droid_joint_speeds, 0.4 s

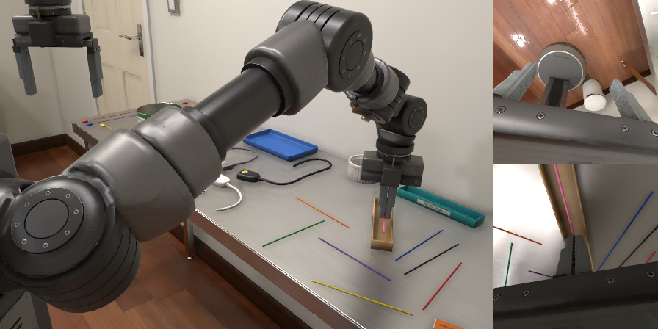R joints -56 144 -12 62 -15 55 -39, 553 -650 46, 0 0 -100, -18 -98 0, 2. L joints 152 -13 -124 78 -49 69 -172, 454 -59 308, 0 0 -100, 0 -100 0, 110. Torso joints 574. Camera -246 -456 484, 91 10 -40, 11 -99 0

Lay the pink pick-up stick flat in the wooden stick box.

[-0.03, -0.01, 0.02, 0.00, 0.01, -0.03, 0.01, 1.00, 0.00, 0.00, 0.00, 0.00, 0.00, 0.00, 0.00, 0.00, 0.000]
